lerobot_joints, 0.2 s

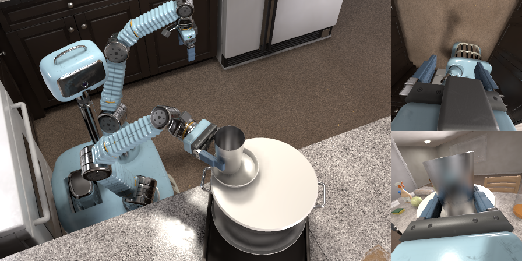R joints 31 -30 24 81 -72 51 -132, 292 -491 1228, 51 -86 4, -86 -51 1, 71. L joints -32 13 -11 59 -18 115 15, 425 202 960, 0 0 -100, 0 -100 0, 94. Torso joints 253. Camera -6 -1071 2223, 20 56 -81, 93 -37 -3
{"right_j1.pos": 31.1, "right_j2.pos": -30.5, "right_j3.pos": 23.7, "right_j4.pos": 81.1, "right_j5.pos": -72.0, "right_j6.pos": 51.4, "right_j7.pos": -132.4, "right_grip.pos": 76, "left_j1.pos": -32.5, "left_j2.pos": 13.1, "left_j3.pos": -10.6, "left_j4.pos": 58.6, "left_j5.pos": -17.9, "left_j6.pos": 115.3, "left_j7.pos": 15.3, "left_grip.pos": 100, "t1.pos": 253.0}

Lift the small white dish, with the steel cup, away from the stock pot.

{"right_j1.pos": 31.1, "right_j2.pos": -33.0, "right_j3.pos": 25.9, "right_j4.pos": 83.0, "right_j5.pos": -71.4, "right_j6.pos": 53.8, "right_j7.pos": -132.0, "right_grip.pos": 72, "left_j1.pos": -32.4, "left_j2.pos": 13.1, "left_j3.pos": -10.6, "left_j4.pos": 58.6, "left_j5.pos": -17.9, "left_j6.pos": 115.2, "left_j7.pos": 15.3, "left_grip.pos": 100, "t1.pos": 253.0}
